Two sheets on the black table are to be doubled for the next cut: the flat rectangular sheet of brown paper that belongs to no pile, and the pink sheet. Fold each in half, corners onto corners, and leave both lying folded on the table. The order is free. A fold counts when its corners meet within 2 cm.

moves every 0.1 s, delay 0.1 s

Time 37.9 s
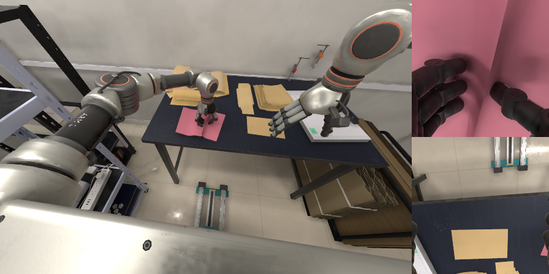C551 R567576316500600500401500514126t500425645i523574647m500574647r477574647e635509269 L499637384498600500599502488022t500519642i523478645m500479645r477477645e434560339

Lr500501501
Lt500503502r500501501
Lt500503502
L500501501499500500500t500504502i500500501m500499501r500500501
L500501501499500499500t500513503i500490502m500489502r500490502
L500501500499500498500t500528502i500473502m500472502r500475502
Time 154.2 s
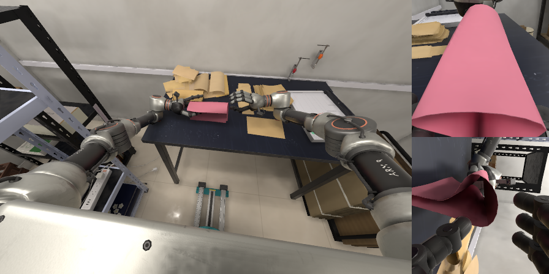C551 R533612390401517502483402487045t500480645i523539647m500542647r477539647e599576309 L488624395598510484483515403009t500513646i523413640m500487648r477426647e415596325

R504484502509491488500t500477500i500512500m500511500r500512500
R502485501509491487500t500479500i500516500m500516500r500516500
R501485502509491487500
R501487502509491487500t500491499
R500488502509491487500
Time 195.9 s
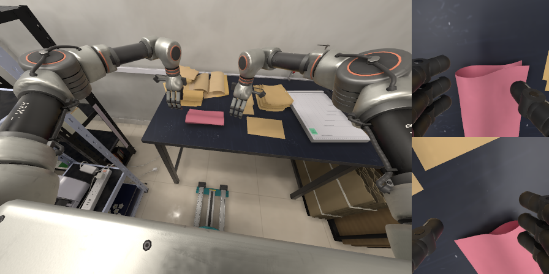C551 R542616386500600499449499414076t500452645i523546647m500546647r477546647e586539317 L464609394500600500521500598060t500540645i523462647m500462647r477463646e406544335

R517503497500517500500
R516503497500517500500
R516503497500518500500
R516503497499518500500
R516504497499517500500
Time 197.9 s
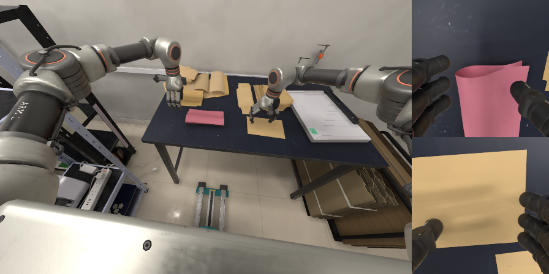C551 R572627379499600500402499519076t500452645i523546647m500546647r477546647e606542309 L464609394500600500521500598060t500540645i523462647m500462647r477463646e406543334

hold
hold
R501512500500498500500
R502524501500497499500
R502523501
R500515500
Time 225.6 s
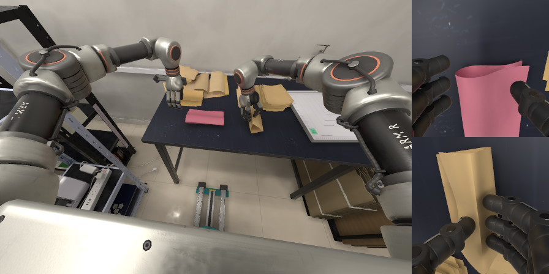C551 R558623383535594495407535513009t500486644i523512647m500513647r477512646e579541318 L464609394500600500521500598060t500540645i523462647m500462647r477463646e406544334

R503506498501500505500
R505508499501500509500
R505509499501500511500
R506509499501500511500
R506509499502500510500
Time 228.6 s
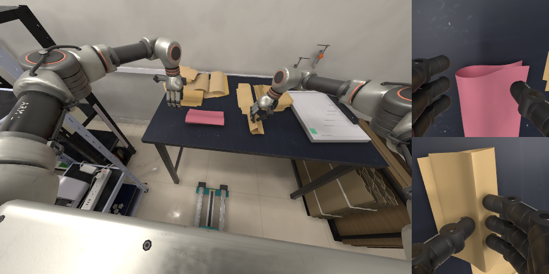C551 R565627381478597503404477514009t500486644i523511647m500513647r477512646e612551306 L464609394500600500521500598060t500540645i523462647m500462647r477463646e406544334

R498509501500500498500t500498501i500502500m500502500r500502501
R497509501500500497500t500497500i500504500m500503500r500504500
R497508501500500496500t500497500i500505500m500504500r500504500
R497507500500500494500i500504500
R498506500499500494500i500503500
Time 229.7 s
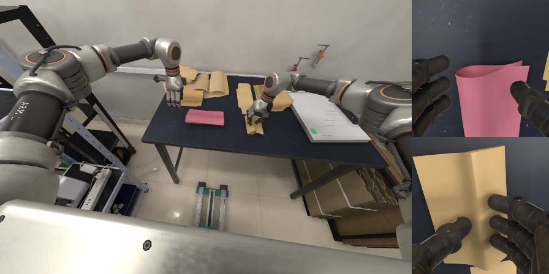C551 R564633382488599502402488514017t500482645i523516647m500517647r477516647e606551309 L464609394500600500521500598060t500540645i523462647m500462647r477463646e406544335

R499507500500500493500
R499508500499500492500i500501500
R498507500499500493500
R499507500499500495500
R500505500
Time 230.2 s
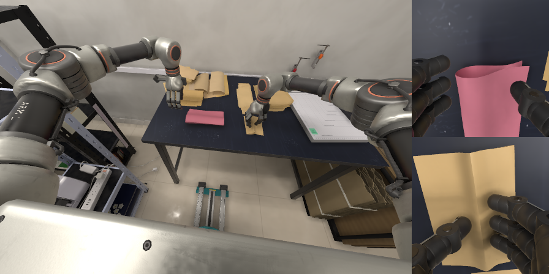C551 R564636382499600500401499514017t500482645i523516646m500517647r477516647e601551312 L464609394500600500521500598060t500540645i523462647m500462647r477463646e406543334

R501504500500500499500
hold
R500503500m500499500
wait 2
R500500500t500497500i500503501m500502500r500503500
R501497501t500493500i500507501m500505500r500507500
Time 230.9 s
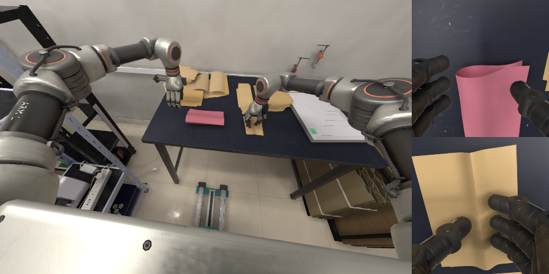C551 R564637382501600500401501514018t500482645i523517646m500517647r477516647e600551312 L464609394500600500521500598060t500540645i523462647m500462647r477463646e406544335

R501493501t500493500i500508500m500506500r500506500
R501489500t500495500i500507500m500504500r500504500
R502484499t500499500m500501500r500501500
R503480499i500500499
R505480500i500498500
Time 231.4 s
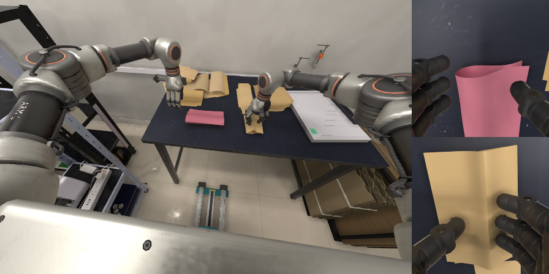C551 R564631382501600500401501514029t500475645i523525647m500522647r477522647e601548312 L464609394500600500521500598060t500540645i523462647m500462647r477463646e406544334

R506481500
R509483499i500498500
R512486498
R514491498i500499500
R513497498
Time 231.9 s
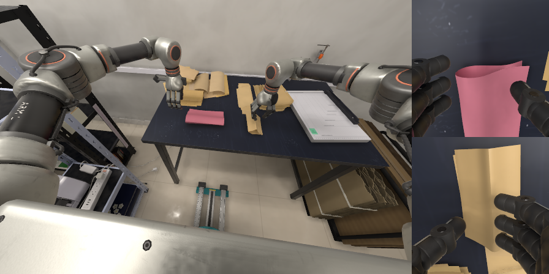C551 R569621381501600501401500514029t500476645i523522646m500522647r477522647e605542309 L464609394500600500521500598060t500540645i523462647m500462647r477463646e406544334

R508500499
hold
hold
R500485499t500498500i500503500m500503500r500503500 L499492499t500503500i500497500m500497500r500497500
R502470498t500492500i500508500m500508500r500508500 L499483498t500508500i500492500m500491500r500491500
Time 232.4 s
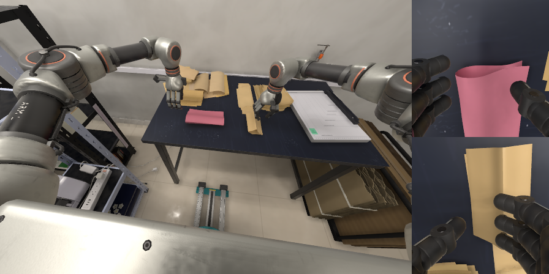C552 R572621380501600500401501514029t500476645i523522647m500522647r477522647e607542308 L464608393500600500521500598060t500540645i523462647m500462647r477463646e406543334

R506460494t500487500i500514500m500514500r500514500 L498477495t500510500i500490500m500490500r500490500
R510458489t500483500i500517500m500517500r500517500 L497476492
R514460484499500500500t500485500i500514500m500514500r500514500e516475484 L495478488i500496500
R518465481e519477481 L494481485t500502500
R517474481 L494485486
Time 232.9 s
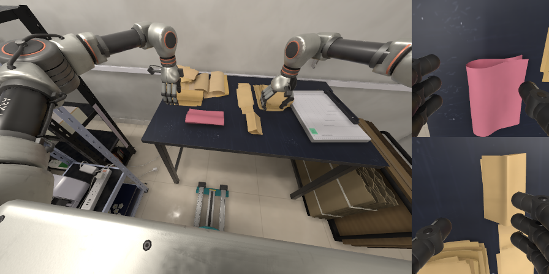C551 R578597374501600500401501514066t500458645i523541647m500541647r477541647e616528300 L461595388500600500521499598079t500549645i523452647m500452647r477453647e400537332

R515484484 L495490489
R509493491 L497496494
hold
hold
hold
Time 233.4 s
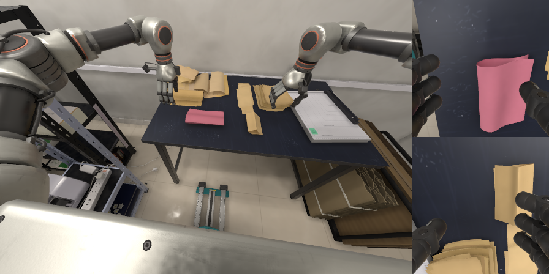C551 R582593369501600500401501514069t500456645i523542647m500542647r477543647e620525296 L460593385500600500521500598079t500549645i523452647m500452647r477452647e397535330

hold
hold
hold
hold
hold
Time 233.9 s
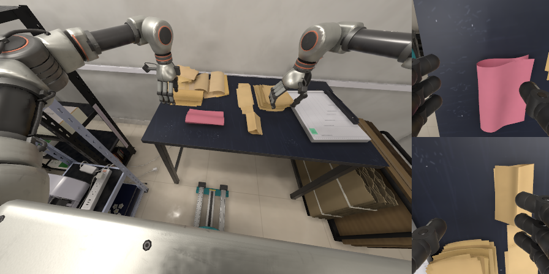C551 R582593369501600500401501514069t500456645i523542647m500542647r477543647e620526296 L460593385500600500521500598079t500549645i523452647m500452647r477452647e397535331

hold
hold
hold
hold
hold
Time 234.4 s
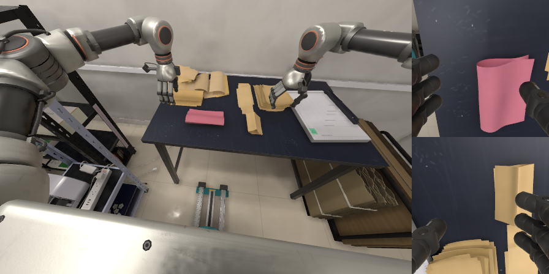C551 R582593369501600500401501514069t500456645i523542647m500542647r477543647e620526296 L460593385500600500521500598079t500549645i523452647m500452647r477452647e397535331

done
